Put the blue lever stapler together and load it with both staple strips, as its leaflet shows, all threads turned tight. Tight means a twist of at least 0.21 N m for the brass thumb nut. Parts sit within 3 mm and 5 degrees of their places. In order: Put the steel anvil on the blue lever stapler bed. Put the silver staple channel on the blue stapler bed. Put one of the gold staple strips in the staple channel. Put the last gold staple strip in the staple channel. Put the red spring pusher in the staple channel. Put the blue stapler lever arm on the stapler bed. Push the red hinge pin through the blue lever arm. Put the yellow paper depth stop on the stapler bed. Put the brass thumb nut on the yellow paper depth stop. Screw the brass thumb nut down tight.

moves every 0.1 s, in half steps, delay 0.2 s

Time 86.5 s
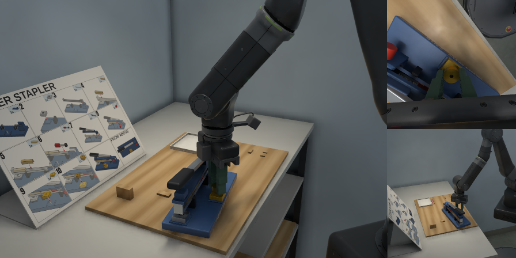C521 R511613438500600500533500406025e549477406

R504500500500522500500
hold
R504500500500500500500
hold
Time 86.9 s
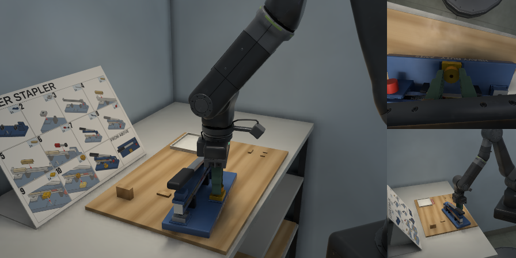C521 R511613438500600499484499401025e549477406

R504500500500500500510
R504500500500500500509
hold
hold
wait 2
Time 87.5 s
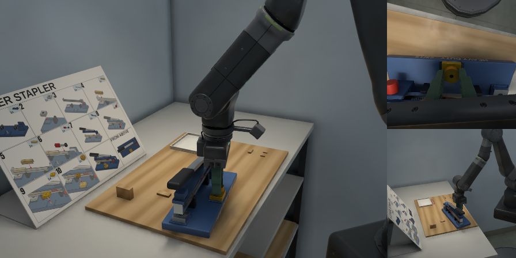C521 R511613438500600499483499402031e549477406

R502500501500490500500
R500500500500452500500
R503498499502412501500
R503498499502392501500
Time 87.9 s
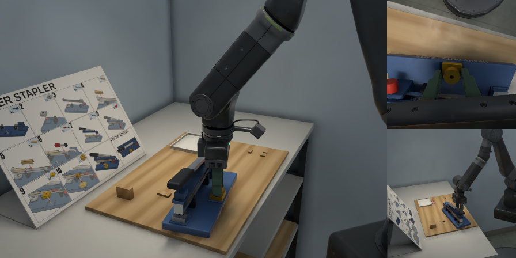C521 R511614438500600499491499400034e549477406

R503498499500390500500
R502498501500390500500
R502498501500388500500
R502500501500388500500
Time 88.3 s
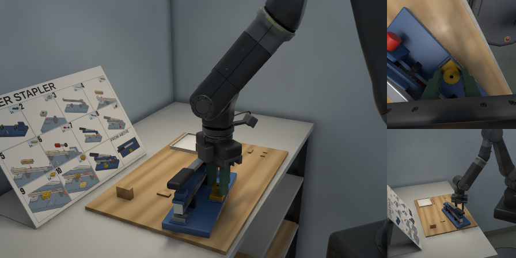C521 R511613438500600500565500424034e549477406

R503500499500390500500
R503498499500390500500
R502498501500388500500
R502498501500388500500
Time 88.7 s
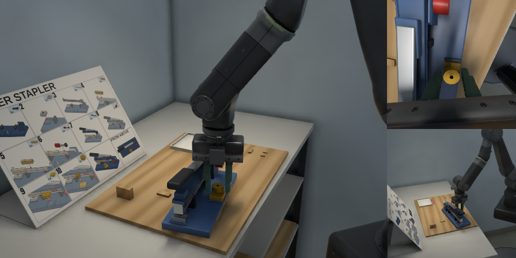C521 R511614438500600501600500498034e549477406

R502500501500390500500
R503498499500390500500
R503498499500390500500
R503498499500388500500
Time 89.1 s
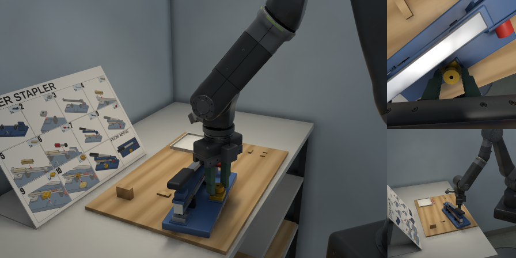C521 R511614438500600500568500574034e549477406

R502500501500388500500
R502500501500390500500
R503498499500390500500
R503498499500388500500
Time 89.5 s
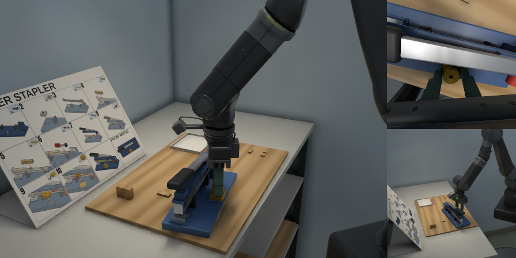C521 R511614438500600500489500599034e549477406

R503498499500388500500
R502500501500390500500
R502500501500390500500
R503498499500390500500
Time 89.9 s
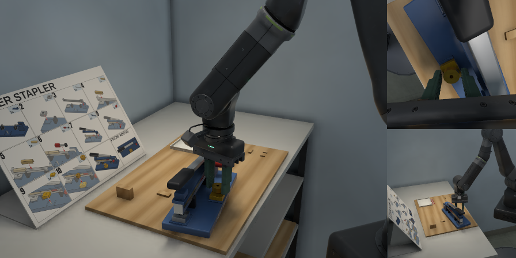C521 R511613438500600500418500558034e549477406

R503498499500388500500
R503498499499388502500
R503500499499398502500
R502500501500436500500
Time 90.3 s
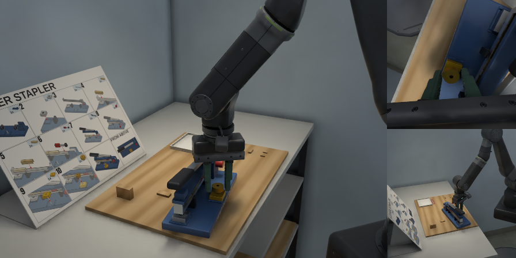C521 R511613438500600500403500477034e549477406

R502498501
hold
hold
hold
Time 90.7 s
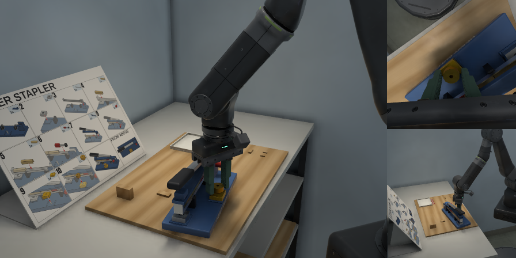C521 R511613438500600499419500442034e549477406

hold
R503500499500500500481
hold
hold
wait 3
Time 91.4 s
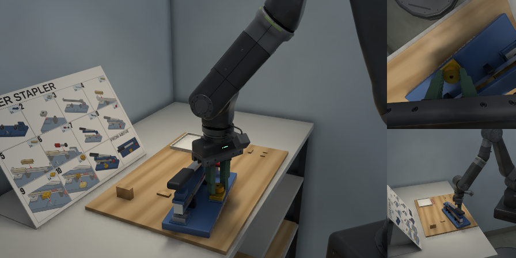C521 R511614438501600500418500442025e549477406

R502498501502524501500
R502498501502570501500
R502498501500600500500
R502498501500610500500
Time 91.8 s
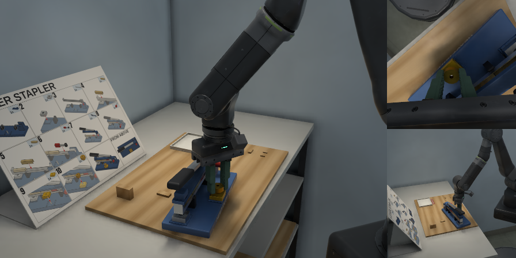C521 R511614438500600500411500455025e549477406

R502498501502612501500
R502498501502610501500
R502498501500610500500
R502498501500612500500
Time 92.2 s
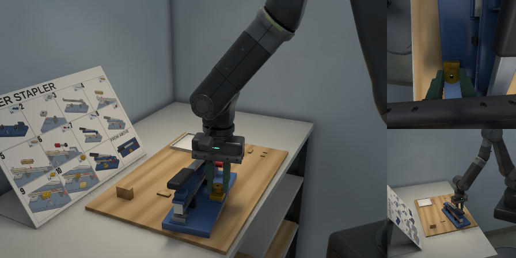C521 R511614438500600500407500536025e549477406

R500498500500612500500
R500498500500610500500
R500498500500610500500
R502498501500612500500
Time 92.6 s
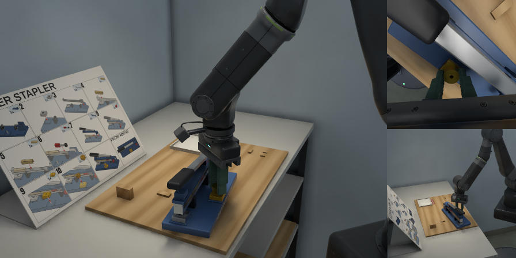C521 R511614438500600500465500594025e549477406

R502498501500612500500
R502498501500610500500
R502498501500610500500
R502498501500612500500
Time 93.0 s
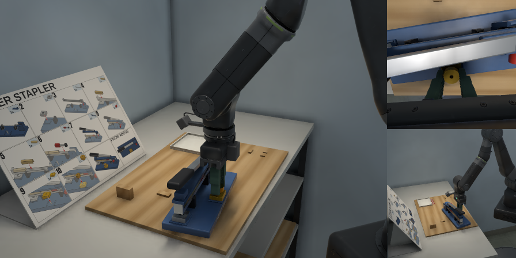C521 R511614438500600500547500588025e549477406

R502498501500612500500
R502498501500610500500
R502498501500610500500
R502498501500612500500
